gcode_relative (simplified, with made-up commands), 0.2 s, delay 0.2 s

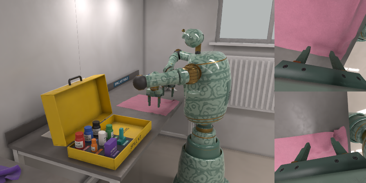R 339 -135 51, 0 1 -100, -100 5 0, 69. L 352 140 51, 0 1 -100, -100 3 0, 64. Base. Camera -253 1681 667, 41 -86 -30, -90 -43 -1

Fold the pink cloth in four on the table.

T1 G91 G1 X23.3 Y-4.0 Z-0.5 A0.2 B-0.3 C-1.2 S69.4
T2 G91 G1 X30.6 Y4.3 Z-0.3 A0.0 B-0.1 C-1.3 S69.6
